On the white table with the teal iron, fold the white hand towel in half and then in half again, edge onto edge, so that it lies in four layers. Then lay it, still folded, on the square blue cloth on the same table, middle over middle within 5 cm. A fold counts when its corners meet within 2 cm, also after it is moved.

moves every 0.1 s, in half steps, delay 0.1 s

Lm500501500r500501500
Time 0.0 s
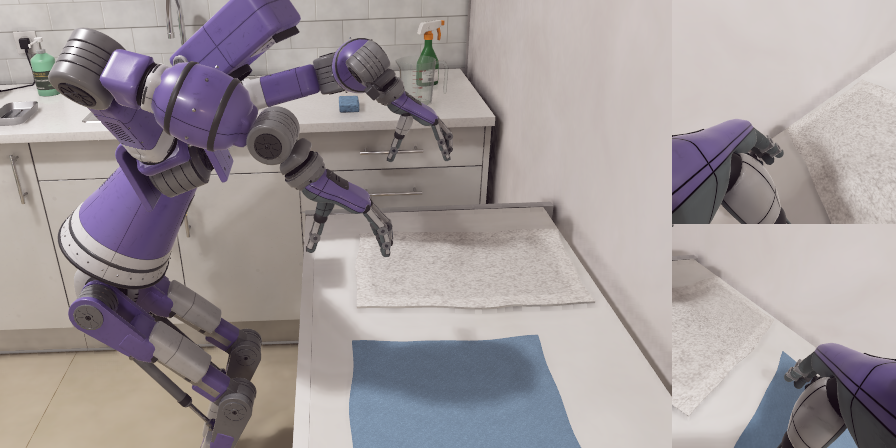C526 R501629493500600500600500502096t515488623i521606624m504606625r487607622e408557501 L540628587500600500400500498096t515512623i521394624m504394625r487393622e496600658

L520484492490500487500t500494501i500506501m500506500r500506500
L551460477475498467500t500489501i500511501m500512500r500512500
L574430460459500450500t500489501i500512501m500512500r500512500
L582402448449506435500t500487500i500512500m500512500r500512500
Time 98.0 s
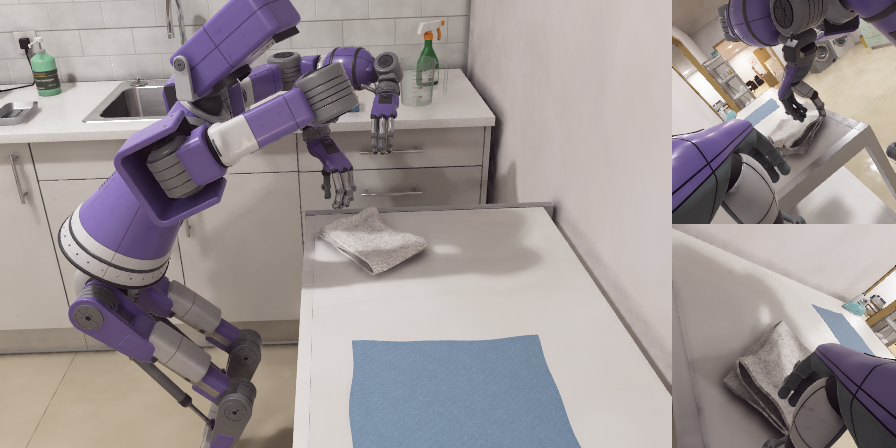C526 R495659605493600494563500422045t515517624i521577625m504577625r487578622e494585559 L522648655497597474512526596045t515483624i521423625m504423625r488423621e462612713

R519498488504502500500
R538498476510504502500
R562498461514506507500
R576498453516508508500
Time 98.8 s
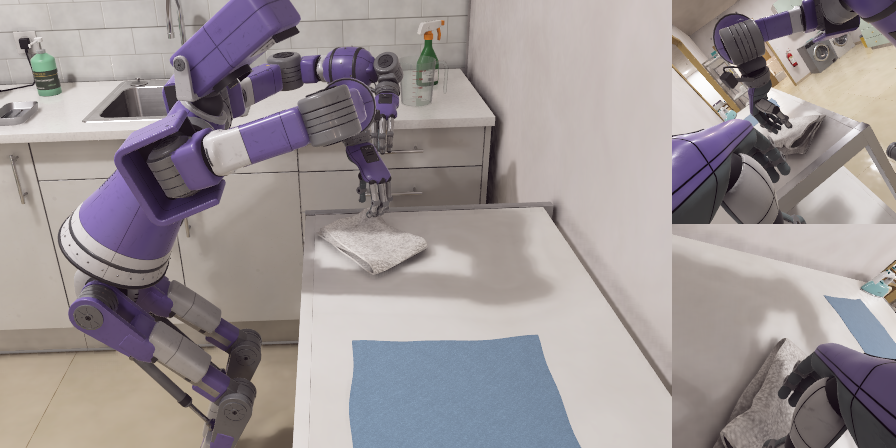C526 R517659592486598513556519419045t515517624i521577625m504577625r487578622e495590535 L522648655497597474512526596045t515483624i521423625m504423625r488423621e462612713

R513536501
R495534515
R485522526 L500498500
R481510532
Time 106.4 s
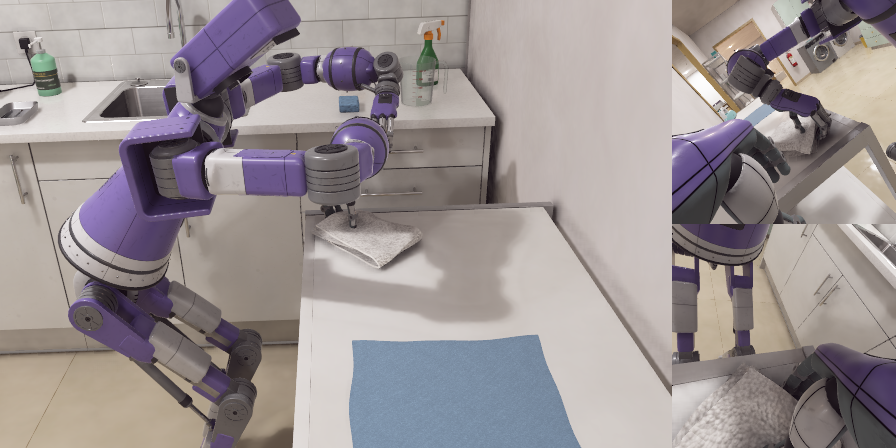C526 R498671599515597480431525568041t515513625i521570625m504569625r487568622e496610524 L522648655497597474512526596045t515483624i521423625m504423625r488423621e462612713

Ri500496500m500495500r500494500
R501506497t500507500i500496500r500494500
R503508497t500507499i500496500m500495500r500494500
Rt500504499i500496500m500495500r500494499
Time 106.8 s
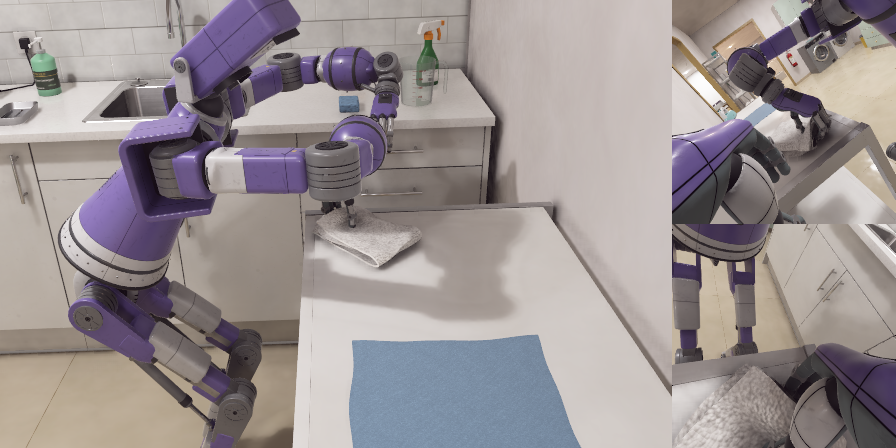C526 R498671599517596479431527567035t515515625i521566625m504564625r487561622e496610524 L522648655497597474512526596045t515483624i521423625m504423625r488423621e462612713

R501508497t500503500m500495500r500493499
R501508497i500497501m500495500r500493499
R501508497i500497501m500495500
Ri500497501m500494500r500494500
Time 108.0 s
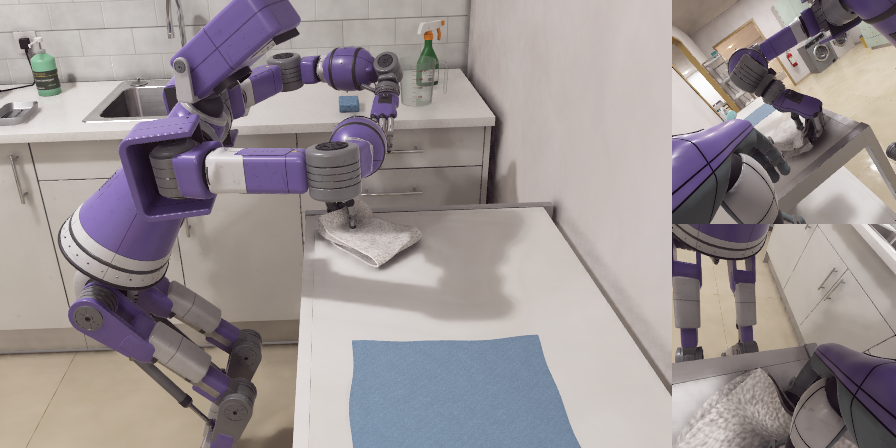C526 R498672599518596478432528567018t514515625i521549625m504548626r487548622e496610525 L522648655497597474512526596045t515483624i521423625m504423625r488423621e462612713

Rt503527495i499490496m501494497
R501496497t503530494i499490496m501493497
R503482497
R504470494t503529494i499491496
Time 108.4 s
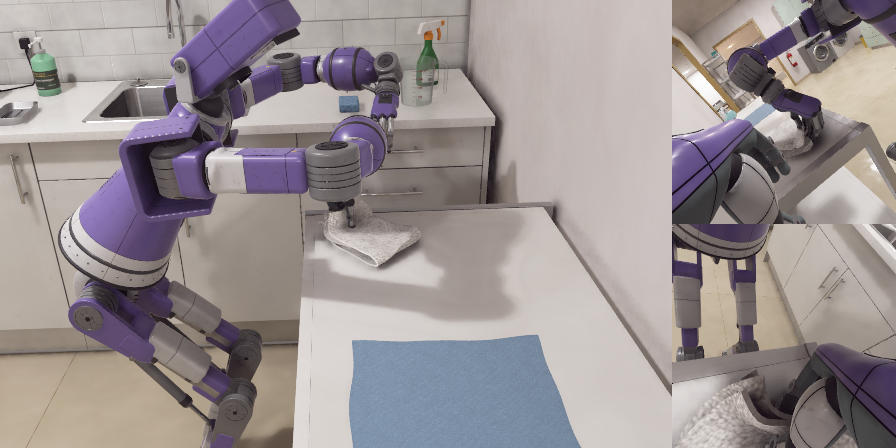C526 R498670599518596478432528567008t514521625i521544624m505545625r487548622e496609524 L522648655497597474512526596045t515483624i521423625m504423625r488423621e462612713

R508462492t503527493
R511456489
R512450488t503526493e492472490 Le498500501
R514452488
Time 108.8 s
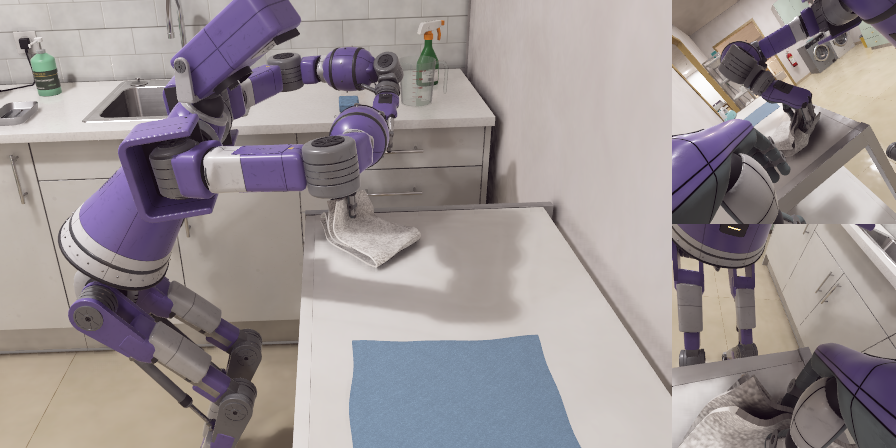C526 R500662597517596478431527567007t514523625i521545624m505546625r487548622e495605522 L522648655497597474512526596045t515483624i521423625m504423625r488423621e462612713

R514456488
R511468489t503526493
hold
R502496499
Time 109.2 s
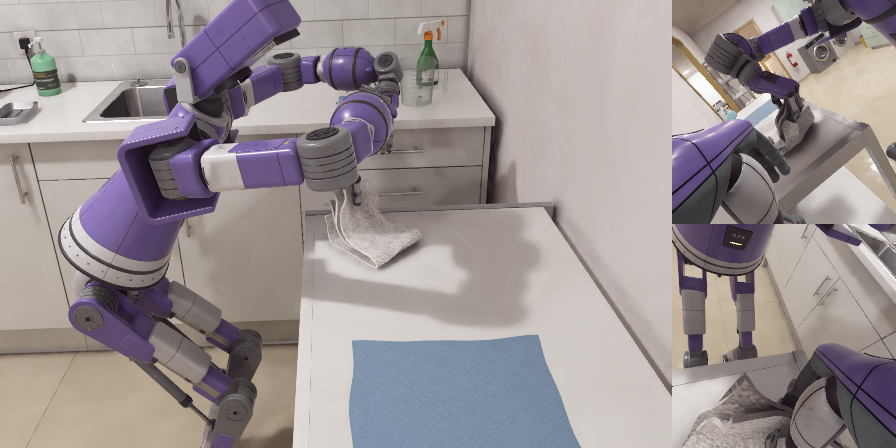C526 R502655595517596478431527567007t514524625i521545624m505546625r487548622e494602521 L522648655497597474512526596045t515483624i521423625m504423625r488423621e462612713

hold
hold
hold
hold
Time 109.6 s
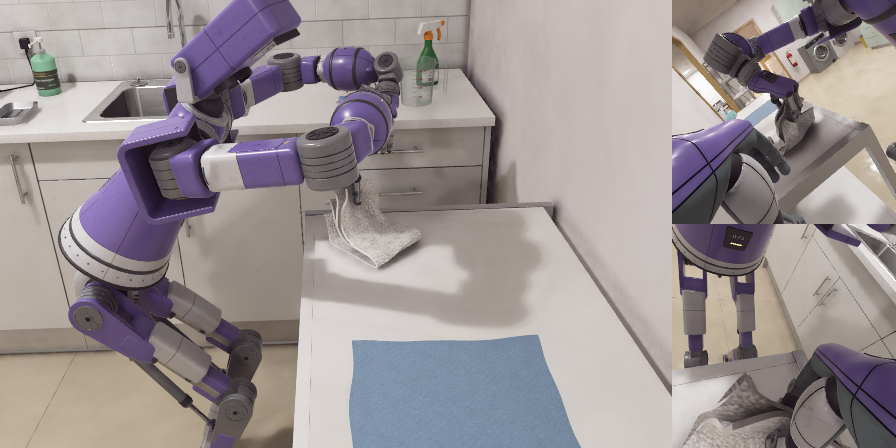C526 R502655595517596478431527567007t514524625i521545624m505546625r487548622e494602521 L522648655497597474512526596045t515483624i521423625m504423625r488423621e462612713

hold
hold
hold
hold
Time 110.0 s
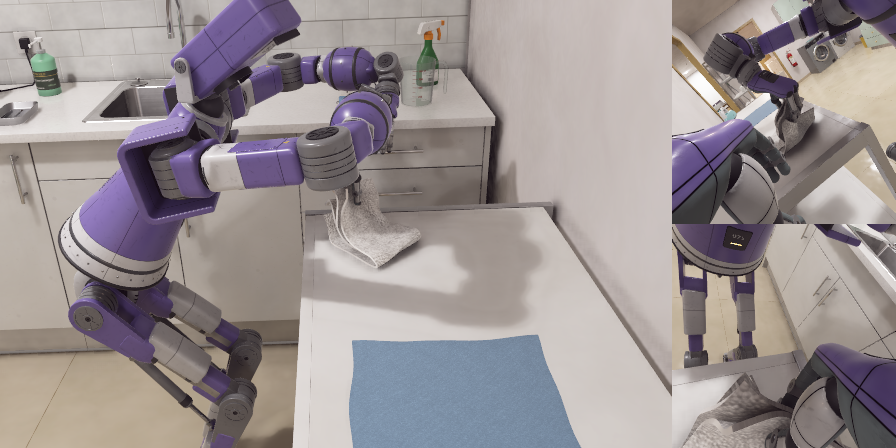C526 R502655595517596478431527567007t514524625i521545624m505546625r487548622e494602521 L522648655497597474512526596045t515483624i521423625m504423625r488423621e462612713

R510482492503506501500
R520460485507512501500
R533436475510520504500e481478469
R539422469514526507500
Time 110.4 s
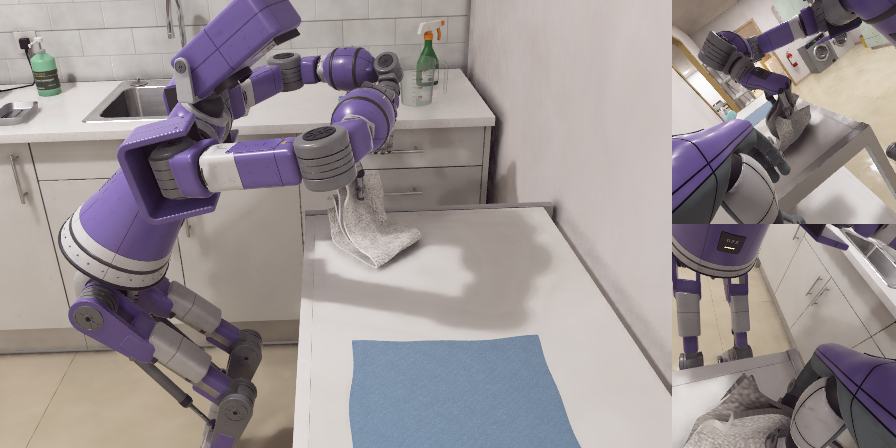C526 R506648592514597481437523574007t514524625i521545624m505546625r487548622e492600517 L522648655497597474512526596045t515483624i521423625m504423625r488423621e462613713

R544414466514528507500
R547410461514530507500
R543418452516532506500e475482465
R537426439516536506500e465482454
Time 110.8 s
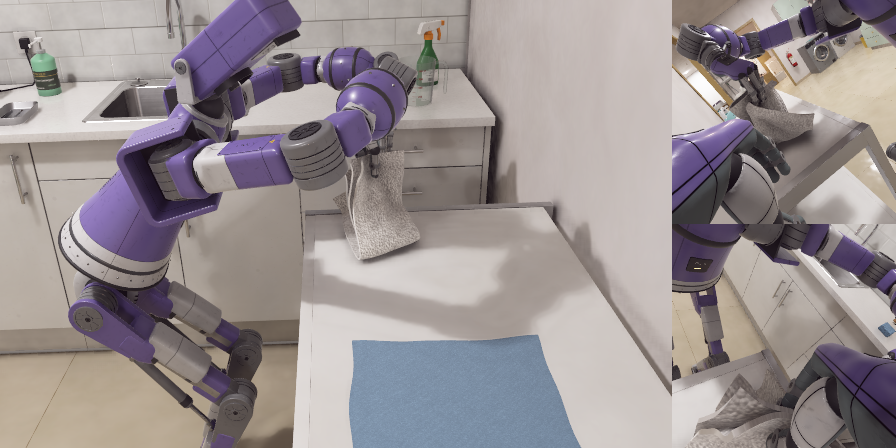C526 R515630584506599490453511587007t513524625i521545624m505547626r487548622e487597511 L522648655497597474512526596045t515483624i521423625m504423625r488423621e462613713

R527448415512542504500t504526493
R518470397507550501500
R510486385506552498500
R504494386504550498500e421518420
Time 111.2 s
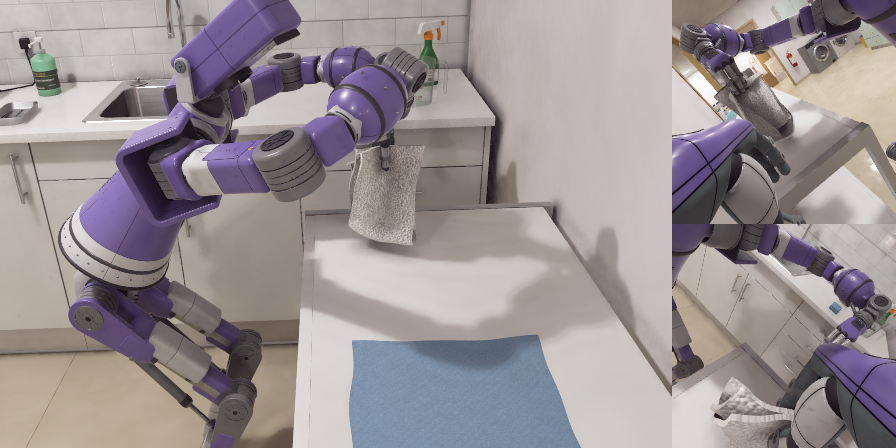C526 R519623565502600496484504599007t512525625i521546624m505547626r487548622e475597496 L522648655496597474512526596045t515483624i521423625m504423625r488423621e462612713

R502500384504550498500e418518428
R501500383504550498500e420520438
R503500382504550498500e422520448
R502500384504548498500
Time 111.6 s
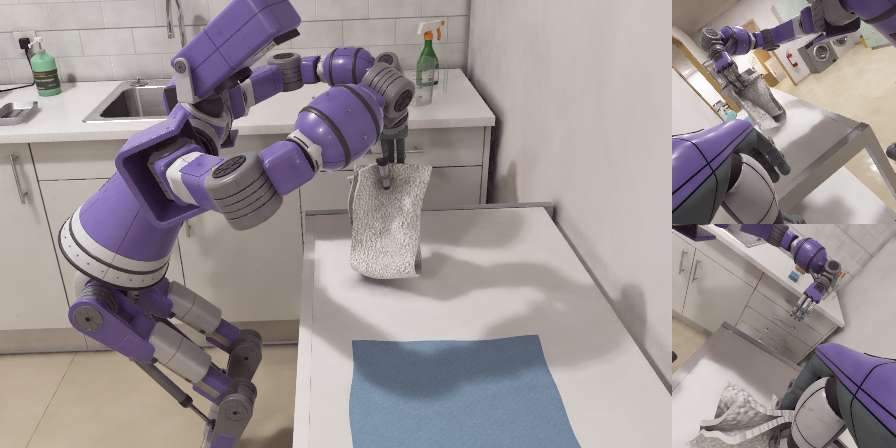C526 R519623541502600499519501598007t510525625i521546624m505548626r487549622e459602483 L522648655496597474512526596045t515483624i521423625m504423625r488423621e462612713

R503500384506550498500
R502500384506550498500
R502500384504550498500
R502500384503552497500
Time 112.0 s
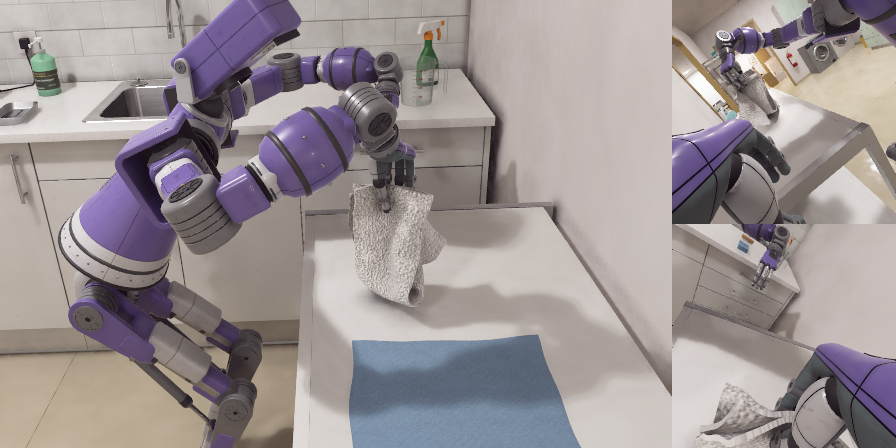C526 R520623517504600502552497585007t509525625i521545624m505548626r487549622e445607476 L522648655497597474512526596045t515483624i521423625m504423625r488423621e462613713

R503500384503558497500
R502500384502560495500
R503500382500562494500
R502502384500560494500
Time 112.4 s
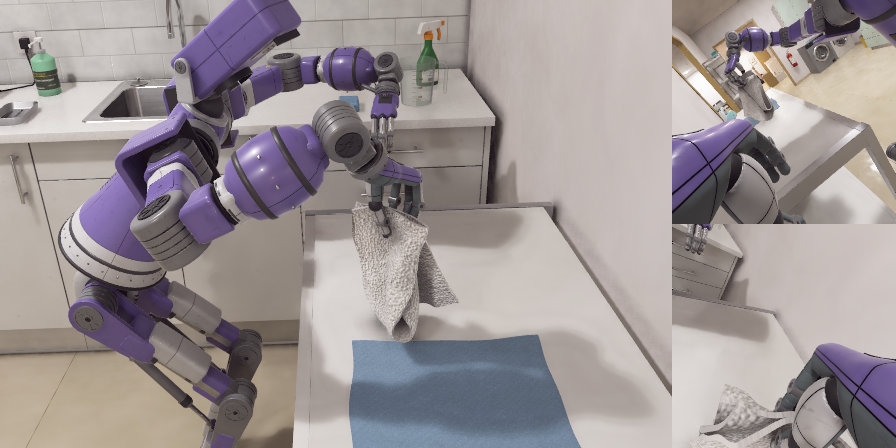C526 R520623493508600501582493556007t509525624i521545624m505548626r487549622e434612473 L522648655497597474512526596045t515483624i521423625m504423625r488423621e462613713

R504502386501560493500
R502502386501560493500
R502500402500550496500
R502502417500538496500
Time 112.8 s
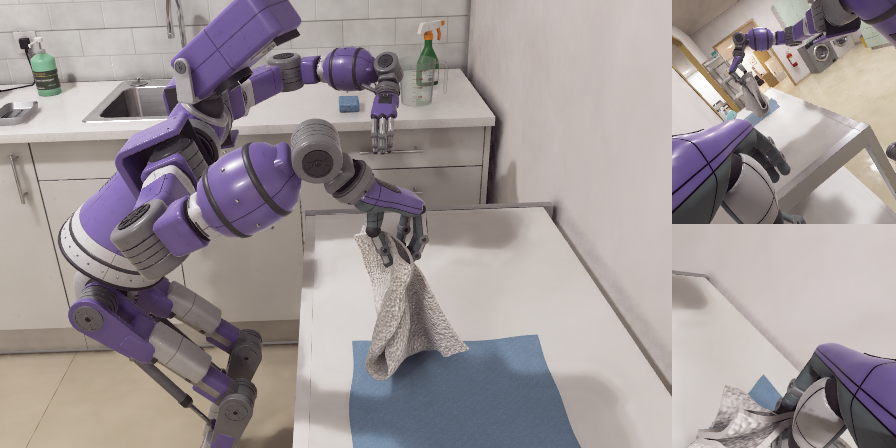C526 R521623470512599499597489520006t508525624i521545624m505548626r487549622e428614472 L522648655497597474512526596045t515483624i521423625m504423625r488423621e462613713

R503506429498528496500
R502512438498520496500
R505524450499514498500
R509538459499510498500
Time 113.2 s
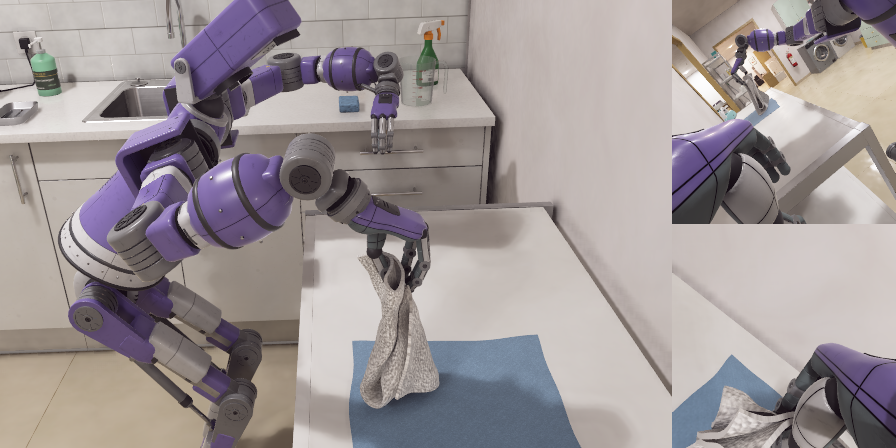C526 R521626457514599497599486504006t508525624i521545624m505548626r487549622e428614472 L522648655497597474512526596045t515483624i521423625m504423625r488423621e462613713

R514550477
R518554492
R529554501500500496500
R540554503500500489500
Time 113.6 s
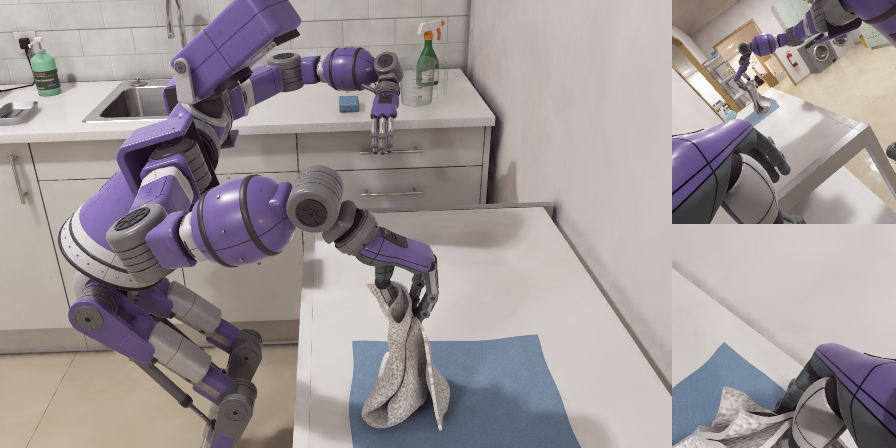C526 R525636454515599497599485502006t508525624i521545624m505548626r487549622e427615472 L522648655497597474512526596045t515483624i521423625m504423625r488423621e462613713

R552550500500500485500
R556544500501500482500
R562542502500502480500
R562542502500502480500
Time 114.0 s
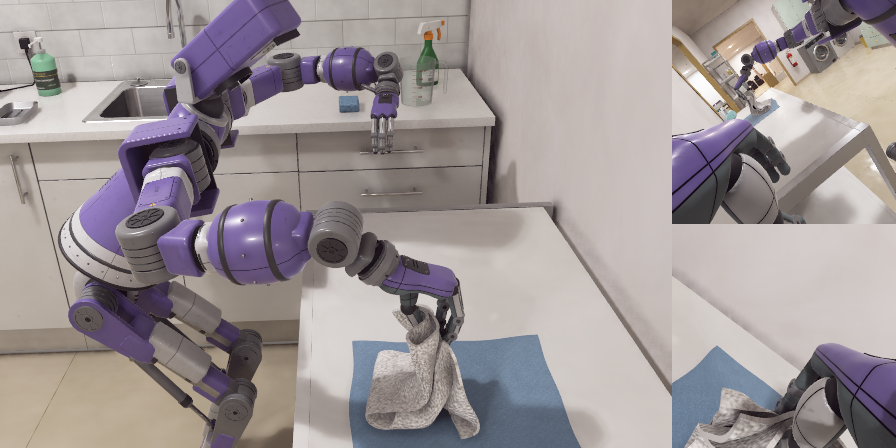C526 R537646454526596497596474502006t508525624i521545624m505548627r487550622e431616473 L522648655497597474512526596045t515483624i521423625m504423625r488423621e462613713

R561542501500500480500
R561540501499500481500e539496505 Le501500502
R562542502499500481500e542496508 Le501500502
R559540501500500480500
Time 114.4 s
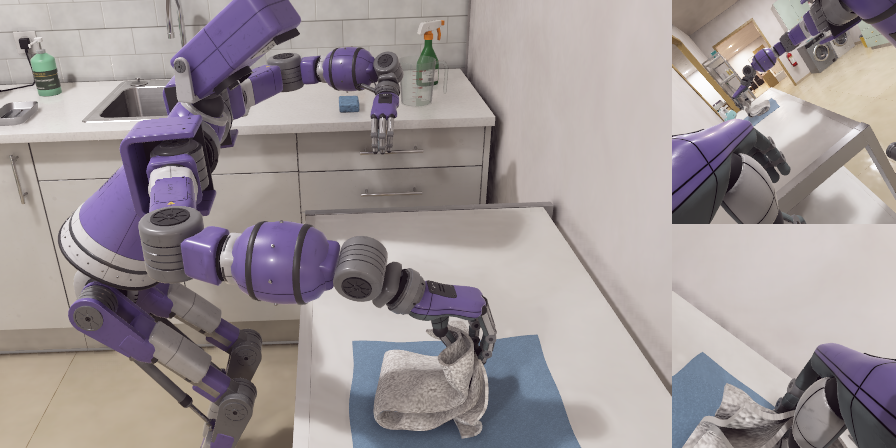C526 R551654455539592497592461502006t508526624i521546624m505549627r487550623e439616474 L522647655497597474512526596045t515483624i521423625m504423625r488423621e462612713

R543540499
R532536499500502494500
R524534501
R520532500
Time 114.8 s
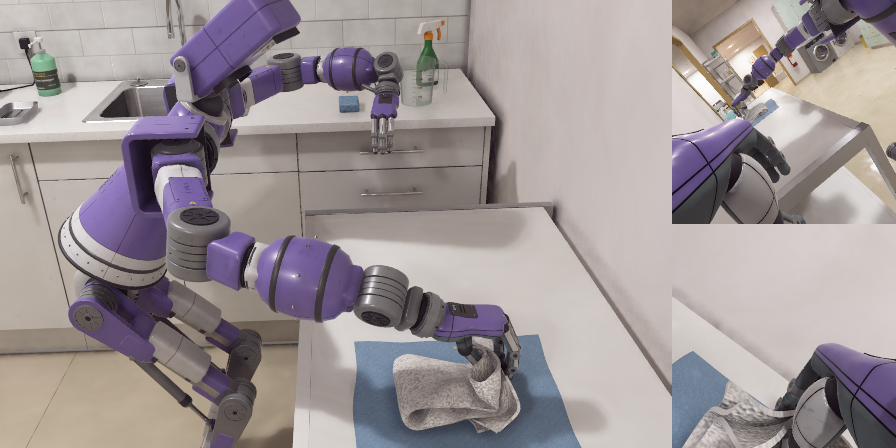C526 R558662454544590497590456501006t508526624i521546624m505549627r487550623e446618476 L522648655497597474512526596045t515483624i521423625m504423625r488423621e462613713

R513520501
R504508500
hold
hold
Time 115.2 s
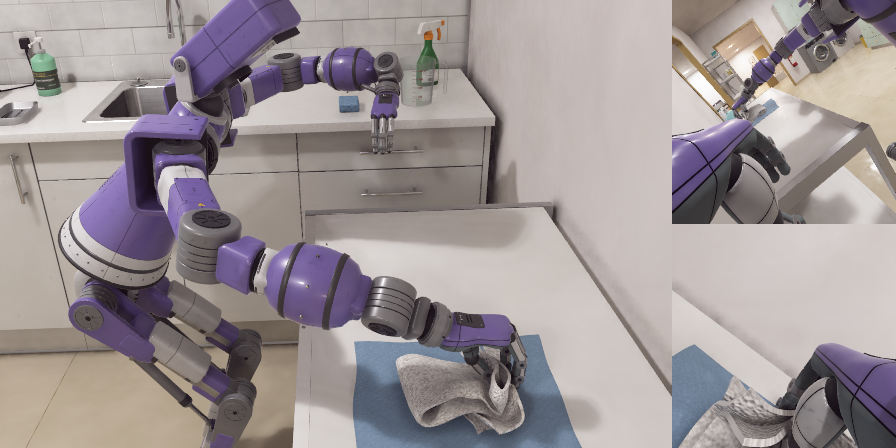C526 R560665454544590497590456501006t508526624i521546624m505549627r487550623e448619476 L522648655497597474512526596045t515483624i521423625m504423625r488423621e462613713

hold
R502500499
R503500501t508518495i500496498m499498497r500502500
R505498502t507505499i501513503m499516501r499515501
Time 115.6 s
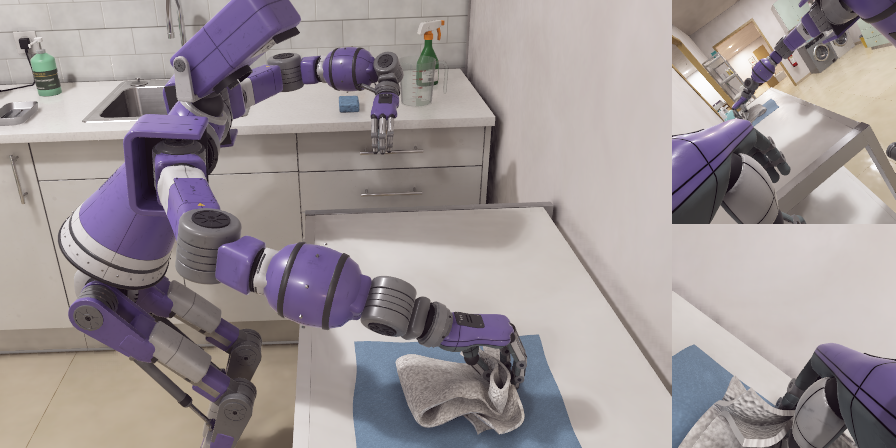C526 R560665454544590497590456501007t508526624i521546624m505549627r487551623e448619477 L522648655497597474512526596045t515483624i521423625m504423625r488423621e462613713

R509498501t507493500i500527502m499523499r499523500
R513496499t506490500i500527501m500523498r500519499
R515498500t503488500i499524497r502511498
R518498501t500494500i500511498m500508499r502508499
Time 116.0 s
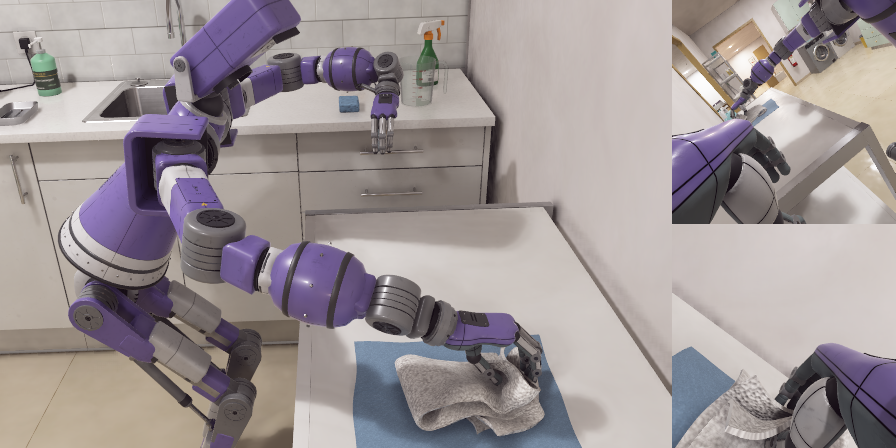C526 R562664454544590497590456501040t515518624i521573626m504574625r487573622e451619477 L522648655497597474512526596045t515483624i521423625m504423625r488423621e462613713

R522498502r501505499
R528496499i500499500
R532496499
R535496501t500501500e543500521
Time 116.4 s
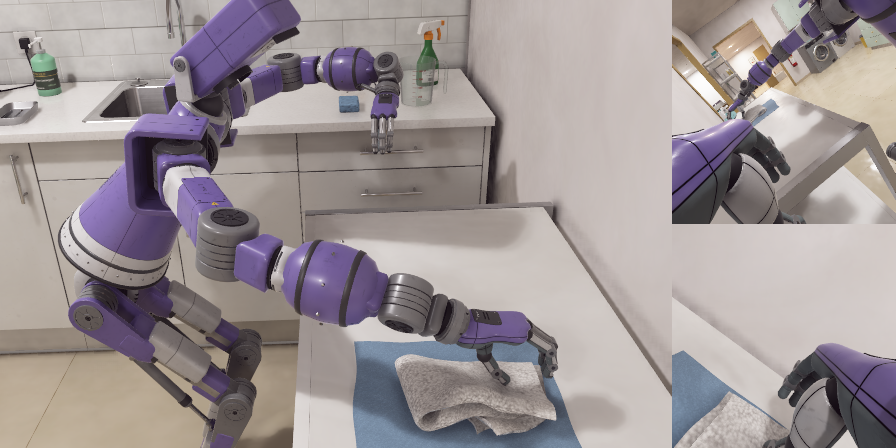C526 R568663455544590497590456501046t515516624i521577625m504577625r488578621e457620480 L522648655497597474512526596045t515483624i521423625m504423625r488423621e462613713

R533496501
R530492500
R529490501
R524484501
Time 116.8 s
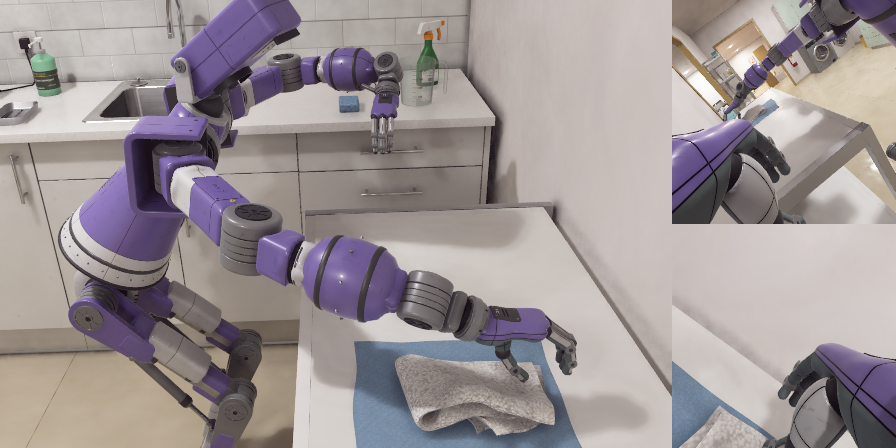C526 R574662455544590497590456501045t515517624i521577625m504577625r488578621e465621485 L522648655497597474512526596045t515483624i521423625m504423625r488423621e462613713

R517476499
R506466498
R499464498
R497476499
